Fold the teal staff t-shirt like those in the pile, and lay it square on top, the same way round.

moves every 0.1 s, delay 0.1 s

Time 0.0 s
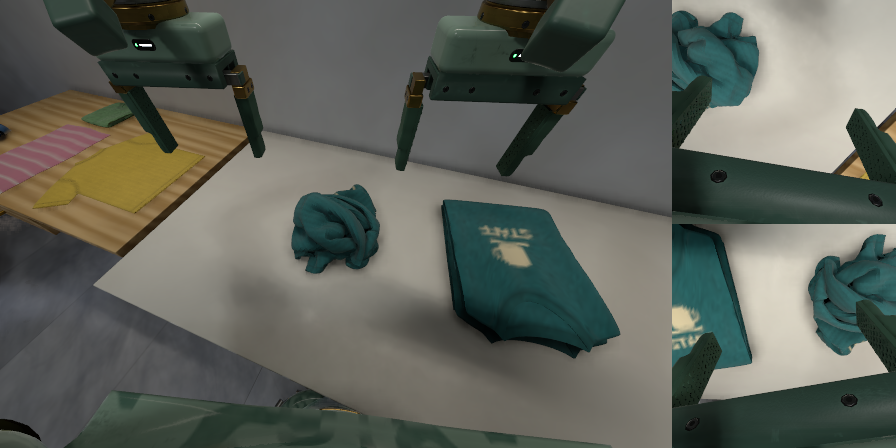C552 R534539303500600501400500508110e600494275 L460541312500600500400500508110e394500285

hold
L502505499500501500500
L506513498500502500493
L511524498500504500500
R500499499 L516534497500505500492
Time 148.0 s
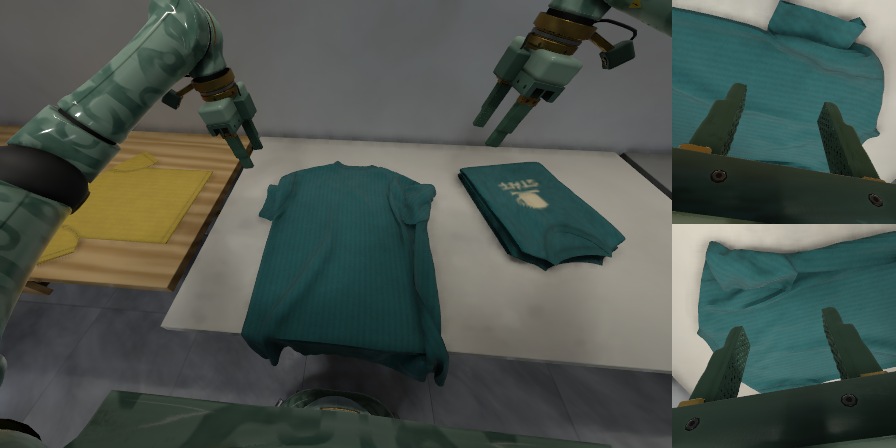C552 R567552345483599501492500400060e607519281 L455572354517598499508500600059e404545300

B521499500
B520499500
B518499500
B517499500
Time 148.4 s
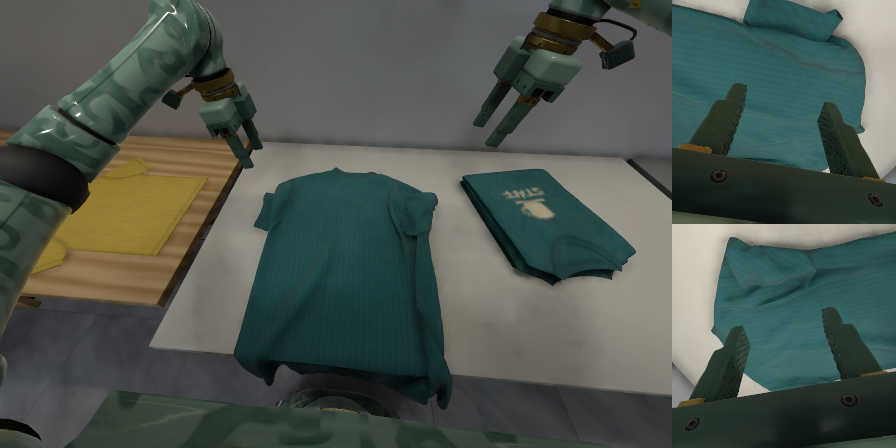C552 R567552345483599501492500400060e607519281 L455572354517598499508500600059e404545300

B516499500
B515499500
B514499500
B512499500
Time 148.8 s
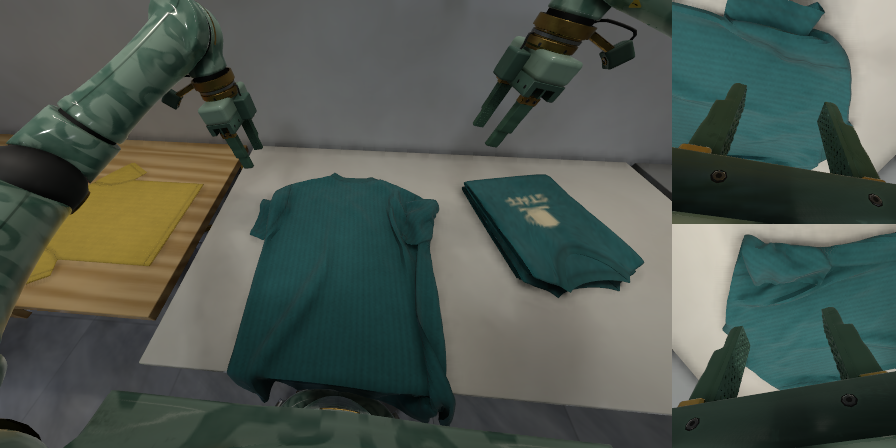C552 R567552345483599501492500400060e607519282 L455572354517598499508500600059e404545300

B510499501
B508499501
B506500500
B504500500
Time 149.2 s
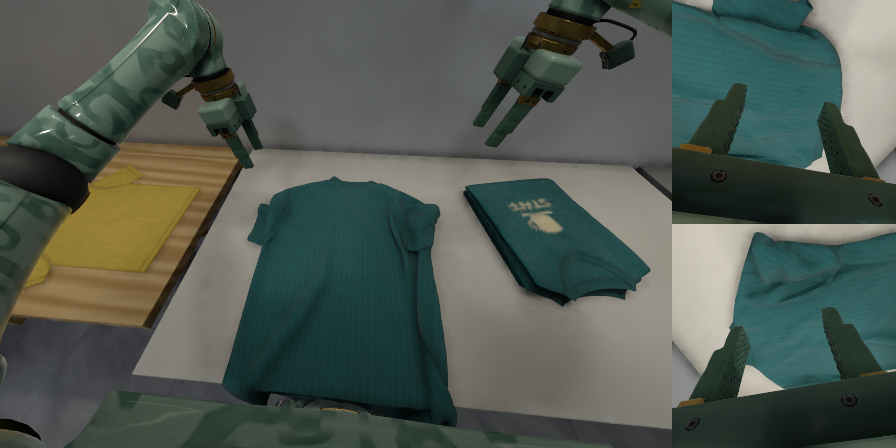C552 R567552345483599501492500400060e607519282 L455572354517598498508500600059e404545301

hold
hold
hold
hold
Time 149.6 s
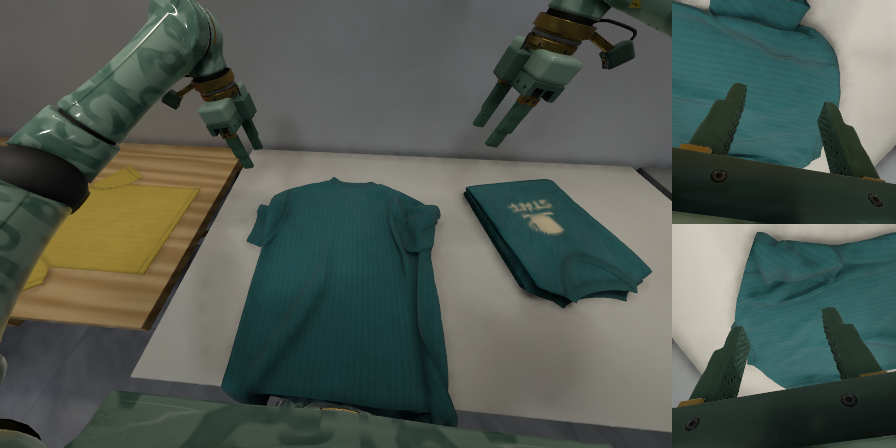C552 R567552346483599501492500400060e607519283 L455572354517598499508500600059e404545301

hold
R497506503501500499500 L504503503501500501500
R494514508 L508508507
R490522514501500498500 L512513513502500502500
R488528517502500497500 L515516517503500503500
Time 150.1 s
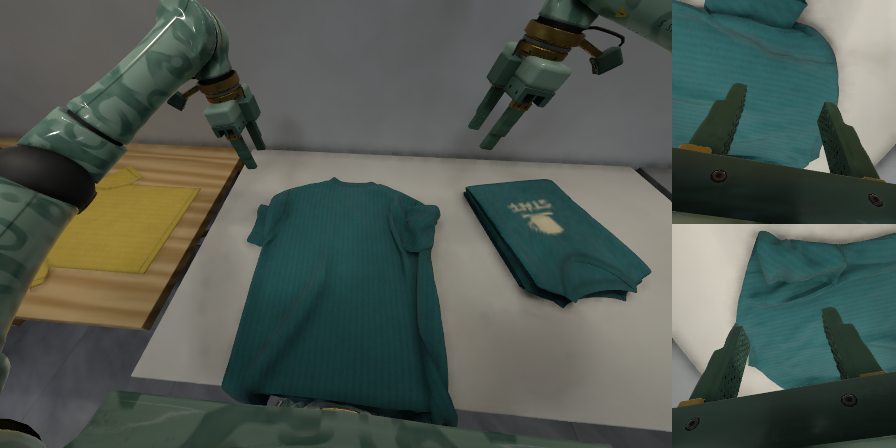C552 R566555347484599502492501400060e606521284 L457574356517599499508499600059e406546302

R486530518503500496500 L517518517503500503500
R486531519503501496497 L518518517503500503500
R486530519503501497500 L518518517504500504500
R486531519503500497500 L518518518504500504500
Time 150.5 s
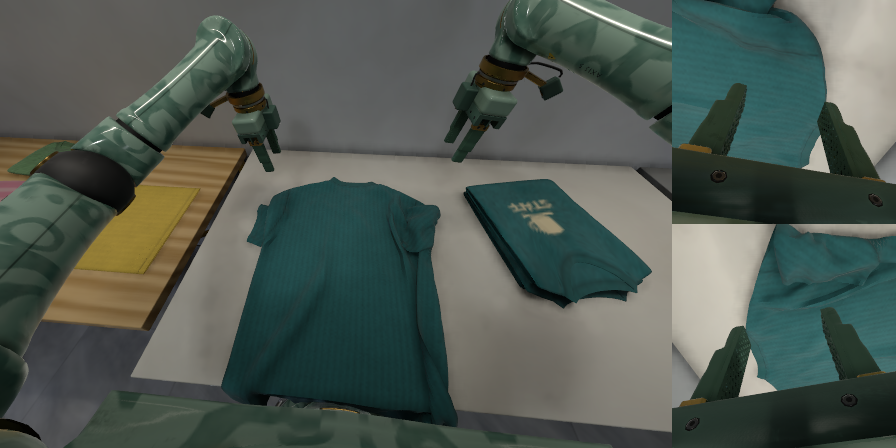C552 R560568355489599505492504400057e599528290 L464581363512599503508496600059e417550305

R487531519504500496500 L518518518504500503500
R487530519504500496500 L517517518504500503497
R486530519503500496500 L517517517504500503500
R486531519503501496500 L518517518504499503500
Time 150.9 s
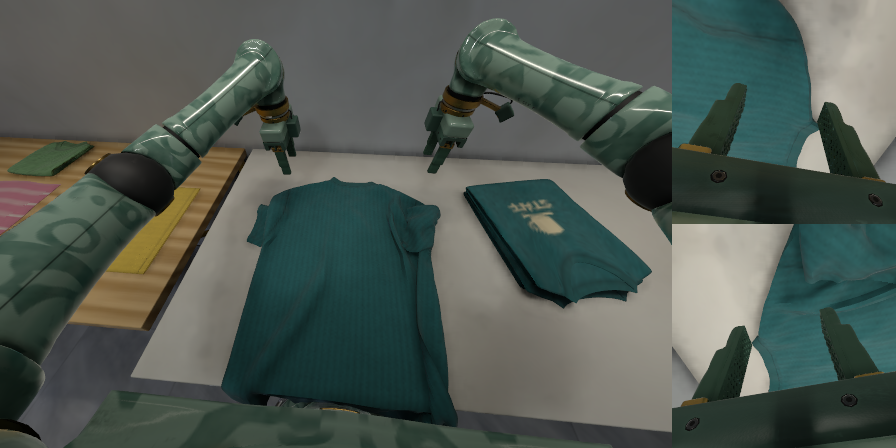C552 R555582364494599508492508401057e589535295 L472590371507599507508492599056e429552308

R486531519503501497500 L517517518504500503500
R487529518504500497500 L517516517504500503500
R489523515503500497500 L514513514503500503500
R493516511502500498500 L510509511503500502500
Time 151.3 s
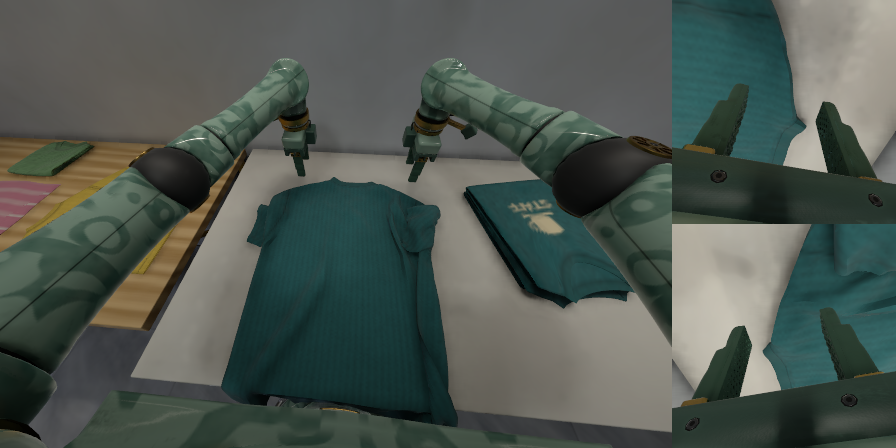C552 R549595372499599512492512401057e576541298 L479597379503599511508488599056e444550308

R496508506502500499500 L505504506502500501500
hold
hold
hold
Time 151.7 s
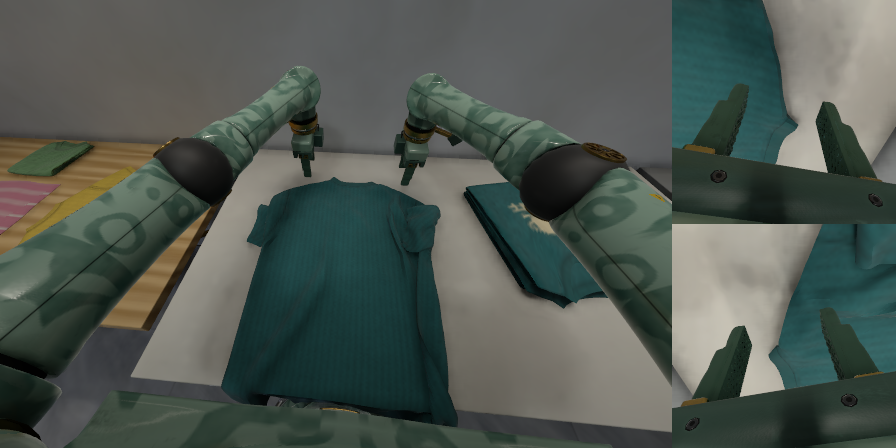C552 R547600375501599514492514401057e570544299 L482600382501599513508487599056e452547308

hold
hold
R500499500
hold
hold
